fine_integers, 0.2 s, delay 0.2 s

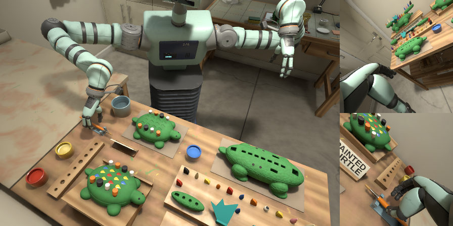R 524 -354 53, 0 0 -100, 82 -57 0, 22, tips 12 22 104, 20 57 105, 5 57 105. L 411 358 207, 0 0 -100, -100 0 0, 81, tips 13 10 103, 18 -89 104, 3 -90 105. Base. Camera 1004 -112 632, -67 6 -74, 7 100 2
52384,-35371,5263,-27820,-14543,-92,2228,1210,2201,10397,1992,5701,10538,533,5677,10515,41073,35802,20684,22208,-22207,-30,8060,1277,1032,10332,1779,-8902,10426,344,-8950,10525,0,0,0

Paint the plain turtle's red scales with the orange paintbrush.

52280,-35288,3812,-27935,-14448,21,2231,1232,2282,10398,1993,5680,10534,537,5693,10487,41055,35810,20666,22201,-22200,-32,8060,1277,1032,10332,1779,-8902,10426,344,-8950,10525,3,7,2
